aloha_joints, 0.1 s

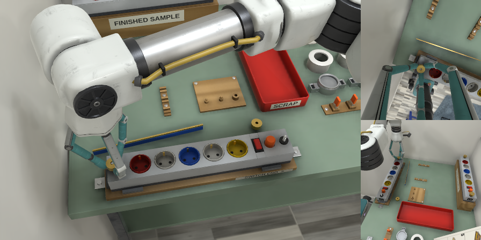R joints 105 2 -89 103 97 -90 -156, 475 185 71, 0 0 -100, -21 -98 0, 18, tips 0 -15 199, 14 8 199, -12 8 199. Torso joints 243. Camera 125 138 645, 58 -14 -80, -27 -96 -2
[1.836, 0.029, -1.546, 1.796, 1.695, -1.576, -2.729, 0.10, 0.000, -0.015, 0.199, 0.014, 0.008, 0.199, -0.012, 0.008, 0.199, 0.243]

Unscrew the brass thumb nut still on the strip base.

[1.835, 0.028, -1.545, 1.794, 1.696, -1.575, -2.734, 0.09, 0.000, -0.015, 0.199, 0.014, 0.008, 0.200, -0.012, 0.009, 0.199, 0.243]
